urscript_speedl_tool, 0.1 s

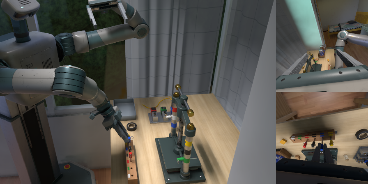R -65 868 980, 49 87 -10, 21 0 98, 12. L -123 310 1108, 31 40 -86, -95 9 -30, 128. Camera 1756, -1 52 86, 100 1 0

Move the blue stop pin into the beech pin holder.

speedl(in_tool([0.013, -0.001, 0.020, 0.00, 0.00, 0.00]), a=5) # right
rq_move(254) # right
speedl(in_tool([0.000, 0.000, 0.000, 0.00, 0.00, 0.00]), a=5) # left
rq_move(0) # left
